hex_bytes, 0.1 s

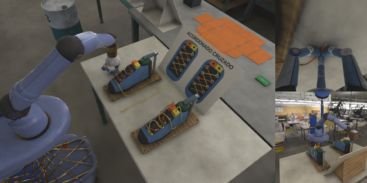R -144 856 808, 0 100 0, -50 0 86, 0, tips 0 -11 132, 8 5 131, -3 2 132. Base. Camera 856, 0 79 61, 100 0 0

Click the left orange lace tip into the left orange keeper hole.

801800795800800800FFF8007F280780D8078077F380780E800800800
